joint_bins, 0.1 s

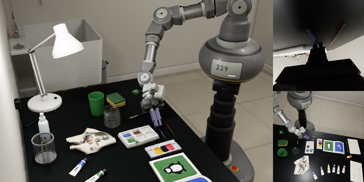R joints 78 99 48 83 -8 24 -108, 511 -220 19, 59 52 -62, -66 75 0, 6. Torso joints 234. Camera 1628 162 831, -80 -35 -48, -40 92 0

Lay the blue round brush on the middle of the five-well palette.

130 123 129 134 129 128 130 1 128
